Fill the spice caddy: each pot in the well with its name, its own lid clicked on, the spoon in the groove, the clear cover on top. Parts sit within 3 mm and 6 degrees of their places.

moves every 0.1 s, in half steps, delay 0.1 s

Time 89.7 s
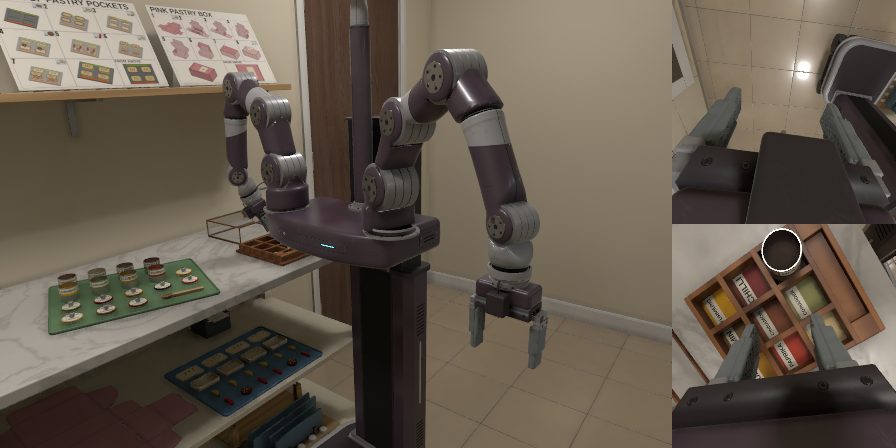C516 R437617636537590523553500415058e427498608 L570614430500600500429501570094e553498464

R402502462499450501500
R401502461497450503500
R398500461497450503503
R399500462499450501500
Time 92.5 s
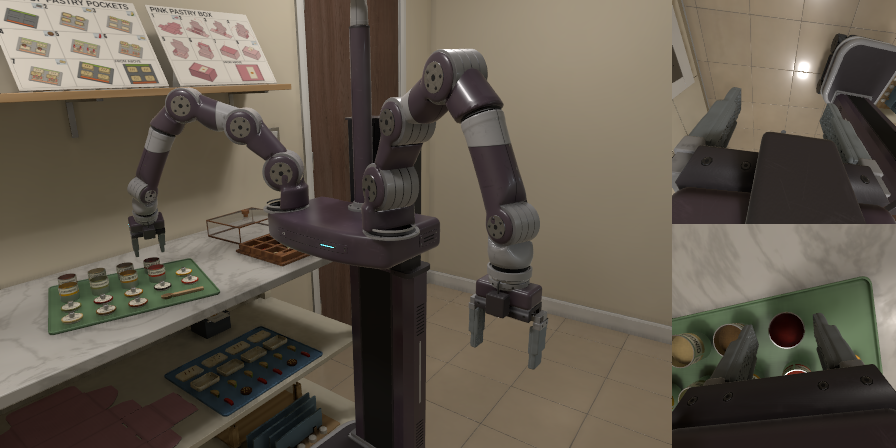C516 R351620601480591537588500548064e399511578 L570614430500600500429500570094e553498464

R503538500
R503522500
hold
hold
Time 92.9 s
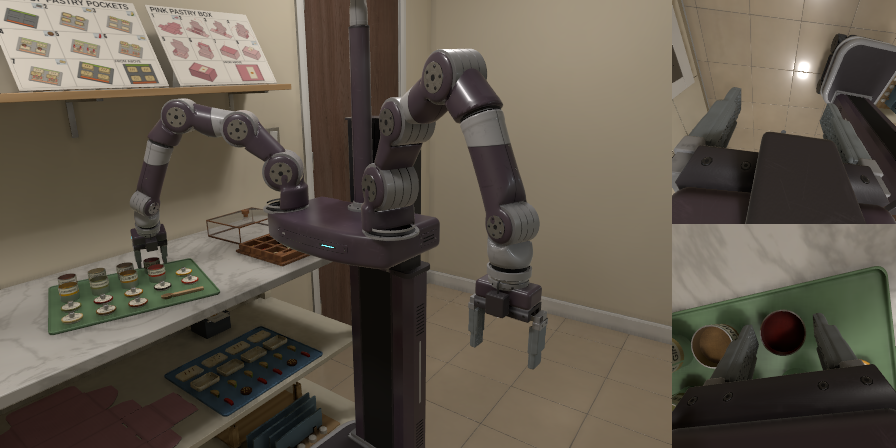C516 R351627601480591537588500547064e397515578 L570614430500600500429501570094e553498464

hold
R500498500500500500460
R499500501500500500460
R501500501500500500460
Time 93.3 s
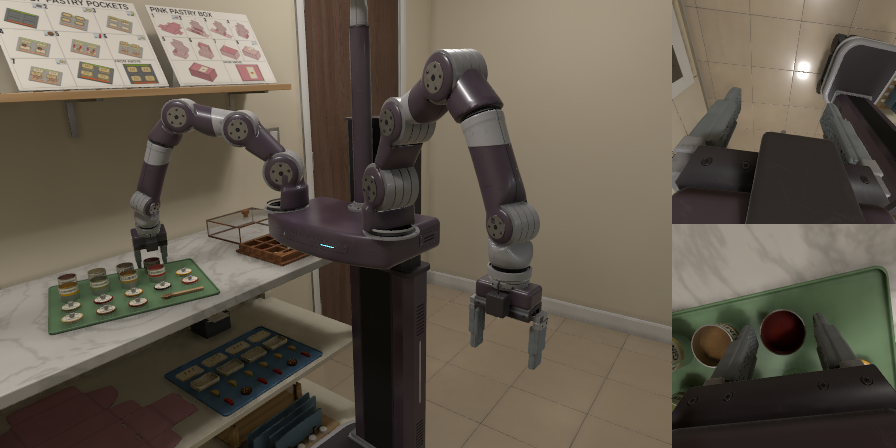C516 R351627600480591537588500548048e397515578 L570614430500600500429500570094e553498464

R501500501500500500490
R501496501500500500490
R504474504500502500490
R511448508500506500500
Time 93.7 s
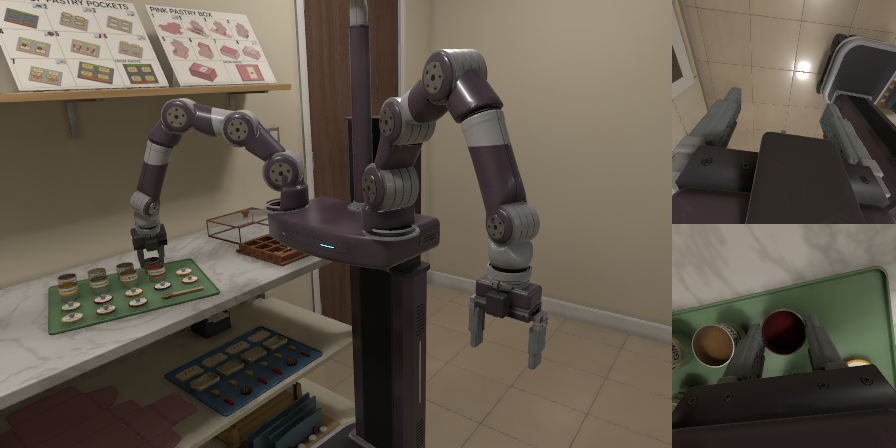C516 R351625601480590538588500547047e398513578 L570614430500600500429501570094e553498464

R530436521499518499500
R552436535499532499500
R571456548500544500500
R585478556501554499500
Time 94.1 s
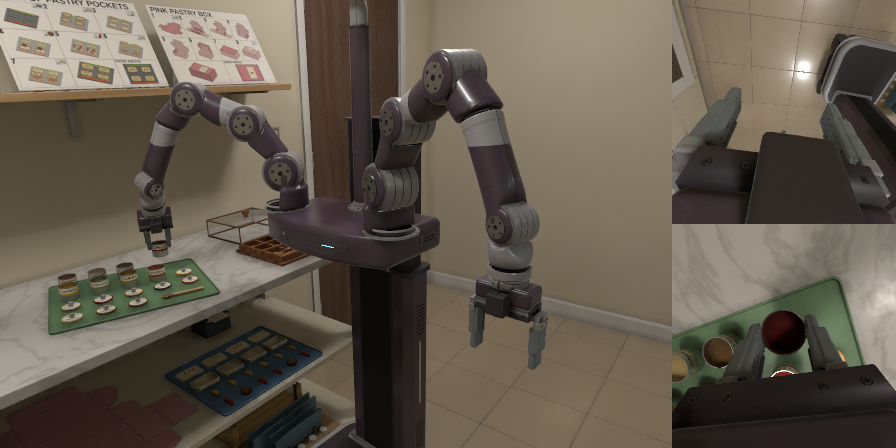C516 R362613607488591540596501526047e406502581 L570614430500600500429500570094e553498464

R588490559501556499500
R589496558501556499500
R591498559501558499500
R592498558501558499500
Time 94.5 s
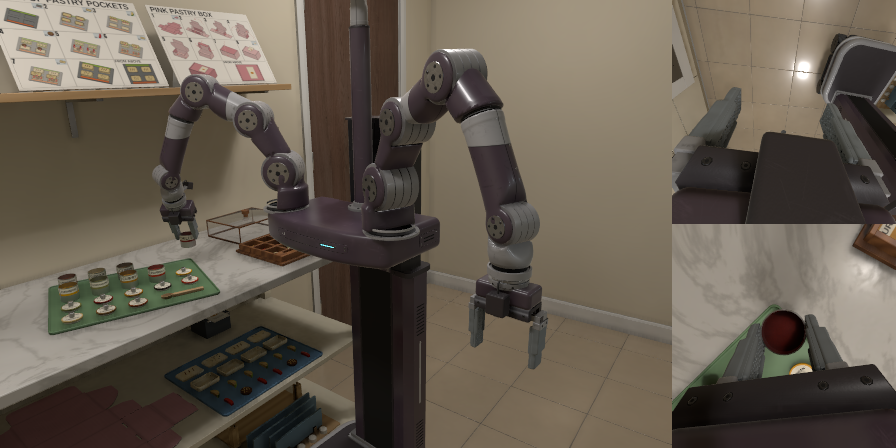C516 R381611620506591541599501484047e411499589 L570614430500600500429500570094e553498464

R592498555500558497500
R591498556501558499500
R591500556501556499500
R591500553501556499500
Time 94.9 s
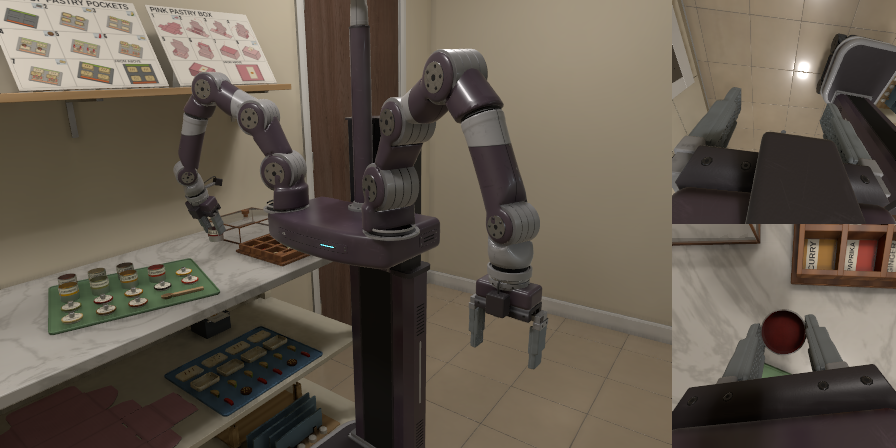C516 R401612632523591535583501444047e416498599 L570614430500600500429500570094e553498464

R589498552501558499500
R588498553501558499500
R588498553501558499500
R586498552501556499500
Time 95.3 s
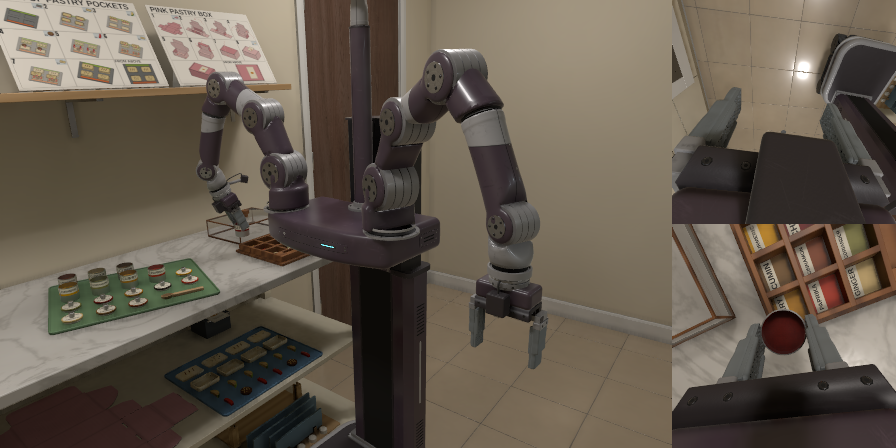C516 R421612644536591521550500414047e424498611 L570614430500600500429500570094e553498464

R584498549501554499500
R581498546500554497500
R567498538500544497500
R547498529501532499500
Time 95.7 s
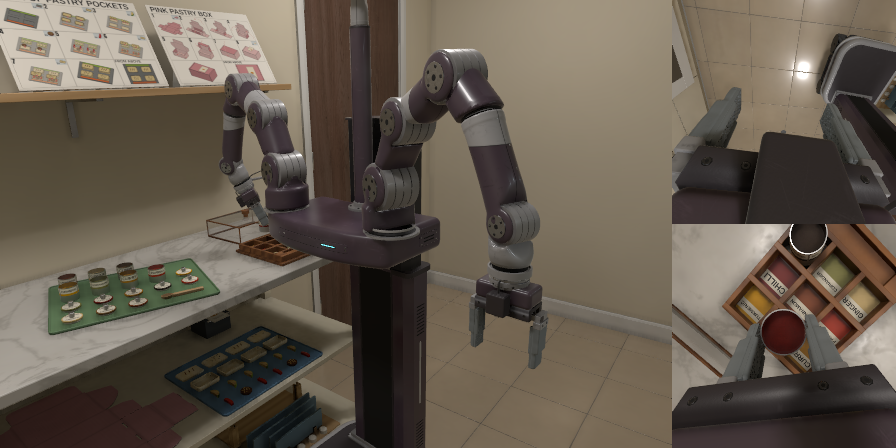C516 R438611654541591505514499401047e433500622 L570614431500600500429500570094e553498464

R524498515
R507498504501504499500
hold
hold
